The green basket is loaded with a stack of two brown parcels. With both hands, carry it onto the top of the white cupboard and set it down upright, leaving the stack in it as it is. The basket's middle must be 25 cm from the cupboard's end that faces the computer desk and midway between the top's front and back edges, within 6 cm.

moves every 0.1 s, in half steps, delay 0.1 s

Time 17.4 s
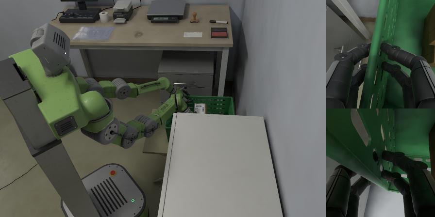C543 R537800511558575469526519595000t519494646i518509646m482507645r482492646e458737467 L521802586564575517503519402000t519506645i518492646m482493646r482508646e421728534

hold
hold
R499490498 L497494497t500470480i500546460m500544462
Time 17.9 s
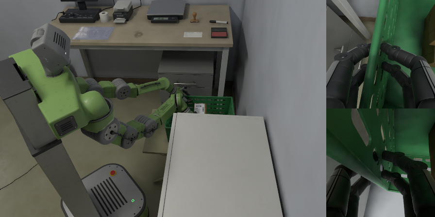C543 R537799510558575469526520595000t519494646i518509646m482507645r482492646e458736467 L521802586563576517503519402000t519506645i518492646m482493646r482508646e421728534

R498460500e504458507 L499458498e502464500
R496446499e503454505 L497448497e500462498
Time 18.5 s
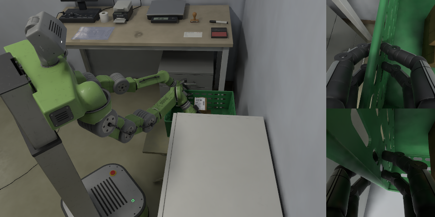C543 R536785511558576469526520595000t519494646i518508646m482507645r482492646e458724466 L521787586563576517503519402000t519506645i518492646m482493646r482508646e420716533

R499450498e502448507 L499450498e502454500
R497450497e502448507 L499450498e502456500
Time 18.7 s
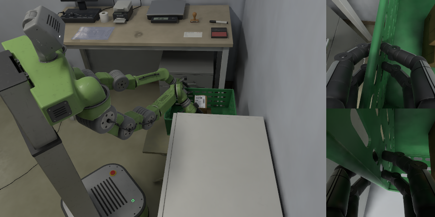C543 R537780511558576469526520595000t519494646i518508646m482507645r482492646e458719466 L521782586563576516503519402000t519506645i518492646m482493646r482508646e420711533

R497450497e502450507 L497450497e500456500
R496450499e504450507 L497450497e500456500
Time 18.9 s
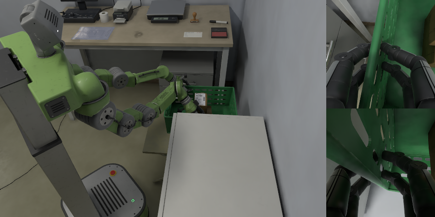C543 R537775511558576469526520595000t519494646i518508646m482507645r482492646e458714466 L521778586563576516503519402000t519506645i518492646m482493646r482508646e420706533

R496452499e504448507 L497450497505500497500e500456500
R496450499e504448507 L497450497e500456500
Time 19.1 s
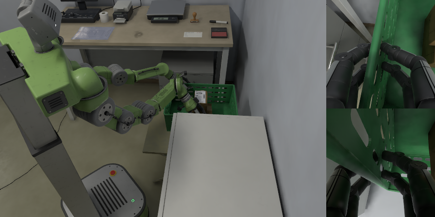C543 R536770511558576469526520595000t519494646i518508646m482507645r482492646e458710466 L521773586563575517503519402000t519506645i518492646m482493646r482508646e420702533

R499450498e504448507 L497452497e502456500
R499452498e504448507 L497452497e504456501
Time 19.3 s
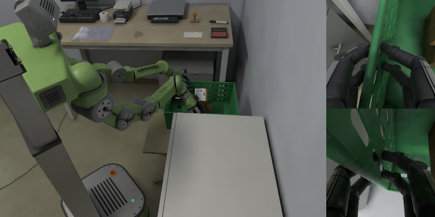C543 R537766511558576469526520595000t519494646i518508646m482507645r482492646e458705466 L521768586564575517503519402000t519506645i518492646m482493646r482508646e420697533

R497452497i500456465m500458466r500545462e504448507 L497450497e502456500
R497448497e504448507 L497446497e502456500
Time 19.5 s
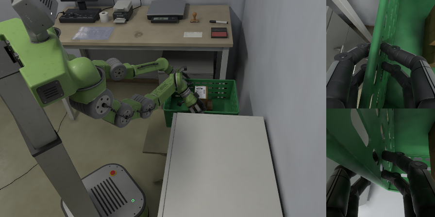C543 R537761511558575469526520595000t519494646i518508646m482507645r482492646e458700466 L521764586563575517503519402000t519506645i518492646m482493646r482508646e420692533

R497450497e504446507 L497450497t500470481i500547459r500456466e504456501
R497458497e506446510 L497460497e505454503
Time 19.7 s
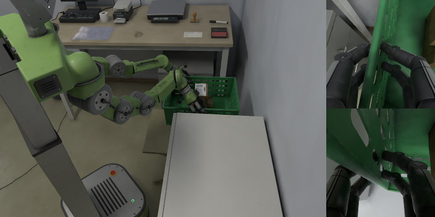C543 R537756511558576469526519595000t519494646i518508646m482507645r482492646e458695466 L521759586563575517503519402000t519506645i518492646m482493646r482508646e420687533

R497470497e506456510 L497470497e507462504
R498482500e506474508 L497482497e505480503
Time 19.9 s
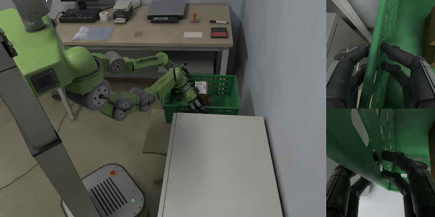C543 R537753511558575469526519595000t519494646i518509646m482507645r482492646e458691467 L521756586564575517503519402000t519506646i518492646m482493646r482508646e421682533

Le503496503
hold
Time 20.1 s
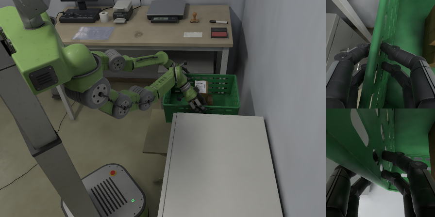C543 R537753511558576469526520595000t519494646i518508646m482507645r482492646e458690467 L521756586564575517503519402000t519506646i518491646m482493646r482508646e421682533

R497492497
hold
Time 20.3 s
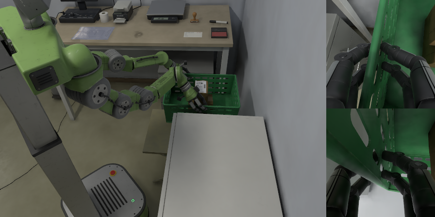C543 R537753511558576469526520595000t519494646i518508646m482507645r482492646e458690467 L521756586564575517503519402000t519506646i518491646m482493646r482508646e421682533

hold
R497486497 L497484497
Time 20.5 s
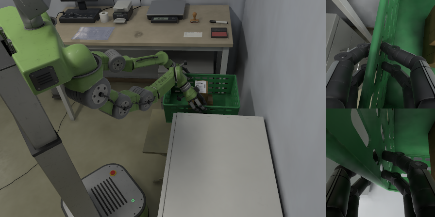C543 R537753511558576469526520595000t519494646i518508646m482507645r482492646e458690467 L521756586564575517503519402000t519506646i518492646m482493646r482508646e421682533

R497474497 L497474497e497506497
R497454495 L497454495e492510492
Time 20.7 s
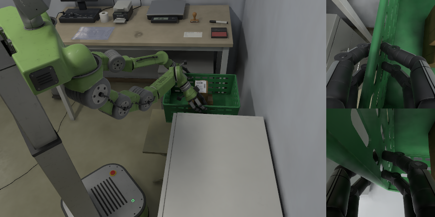C543 R537751511558576469526519595000t519494646i518508646m482507645r482492646e458690466 L521754586564575517503519402000t519506646i518491646m482493646r482508646e420682533

R498438493 L496436493
R498416493 L496416491
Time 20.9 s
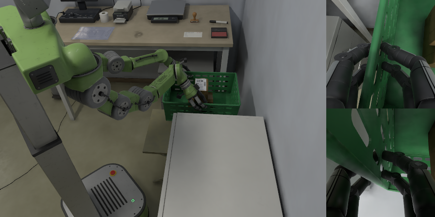C543 R537745510558576469526519595000t519494645i518508646m482507645r482492646e457690465 L521748586564575517503519402000t519506646i518492646m482493646r482508646e418684531

R496402491 L498402491
R498390491 L500390492
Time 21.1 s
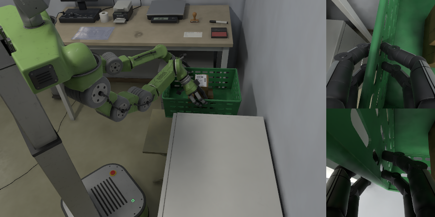C543 R536735510558576469525519595000t519494645i518509646m482507645r482493646e457689464 L521738585564575517504520402000t519506646i518491646m482493646r482508646e417683530

R500386492 L498386491
R500384492 L498384489
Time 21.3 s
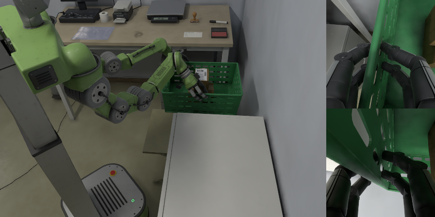C543 R537724509558576469525519595000t519494645i518508646m482507645r482493646e457687464 L521727584564575517504520402000t519506646i518491646m482493646r482508646e416681529

R498384489 L500384490
R498388481 L500388482
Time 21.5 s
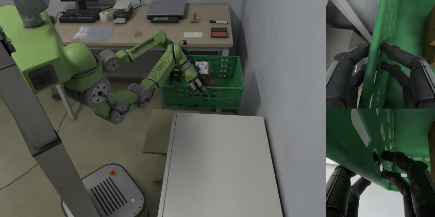C543 R537712508558576469525519595000t519494645i518508646m482507645r482493646e458684465 L521715583564575517504520402000t519506646i518491646m482493646r482508646e417678529

R499390469 L500390467
R499404444 L499404444
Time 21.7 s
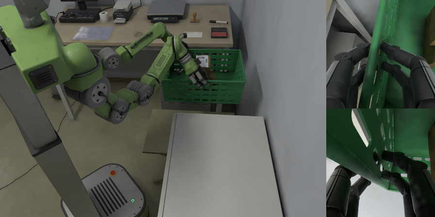C543 R537701505558576469525519595000t519494645i518508646m482507645r482493646e459681465 L521704581564575517504520402000t519506646i518491646m482493646r482508646e417675528

R501422422e508504475 L503422420
R503448402e507520463 L505448402
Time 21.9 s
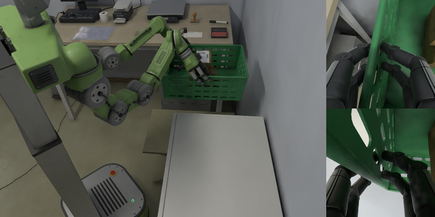C543 R537693498558576469525519595000t519494645i518508646m482507645r482493646e459681462 L521696573564575517504520402000t519506646i518491646m482493646r482508646e417674525

R504472392e504526451 L508470393
R504486390496504499500e497528444 L507486388502502499500
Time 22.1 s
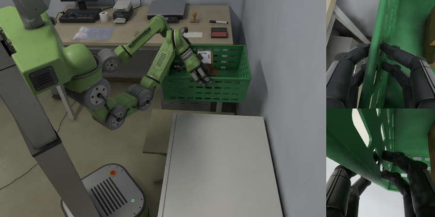C543 R538690487558576470525519595000t519494645i518509646m482507645r482493646e459684456 L522692562564575518504520402000t519506646i518492646m482493646r482508646e417675520

R502494389e495528443 L505494388
R500496389 L505496388502502499500
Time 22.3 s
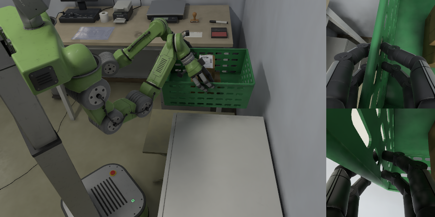C543 R538690475558575469526519595000t519494645i518508646m482507645r482493646e458688450 L523692550564575517503520402000t519506646i518491646m482493646r482508646e416676514

R500496389 L504496390
R502496389498504500500m500458467r500545461 L504496390502502499500
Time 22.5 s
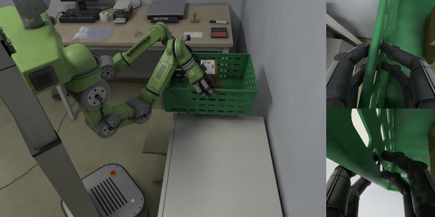C543 R539690463558575469526519595000t519494645i518509646m482507645r482493646e456691443 L523692538564575517503520402000t519506646i518491646m482493646r482508646e415678509

R502496389 L504496390
R500496389 L504496390t499471481i500547458
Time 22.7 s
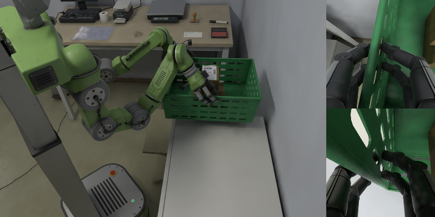C543 R539690451558576469527519595000t519494645i518509646m482507645r482493646e455693438 L524692527564575517503520402000t519506646i518491646m482493646r482508646e415678504

R500496389 L502494389
R500494391 L502494389
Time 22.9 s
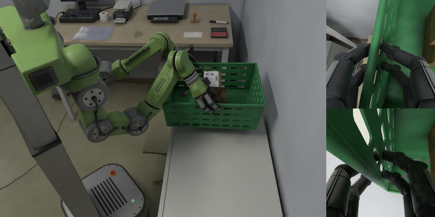C543 R540690440558575469527518595000t519494645i518509646m482507645r482493646e454695432 L525692515564574517503520402000t518506646i518492646m482493646r482508646e415679499

R498494388496504501500 L502496389502502500500
R498494390 L502494391
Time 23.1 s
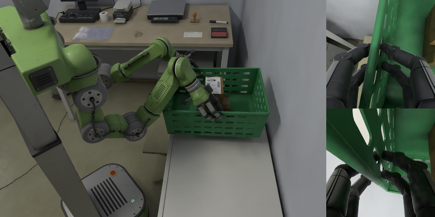C543 R540690428558575468528519594000t519494645i518509646m482507645r482492646e453697427 L526692503565574517502521402000t518506646i518491646m482493646r482508646e415679494

R500494391 L502494391
R500494391e505508464 L502496391502502500500
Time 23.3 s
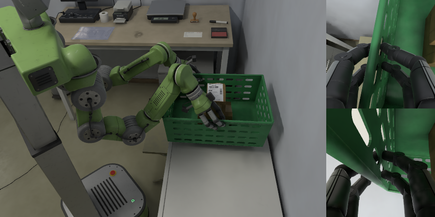C543 R541690416558575468528519594000t519494645i518509646m482507645r482493646e452697423 L527692492564575517502521402000t518506646i518491646m482493646r482508646e416677489

R500496391e507508465 L502496391
R499500395 L501500395
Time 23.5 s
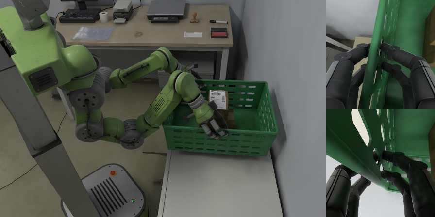C543 R541690404557575468528519594000t519494645i518509646m482507645r482493646e452699419 L527693480564575517501520402000t518506646i518491646m482493646r482508646e417677484

R500506399 L502506400
R500524418498502500500 L500526418
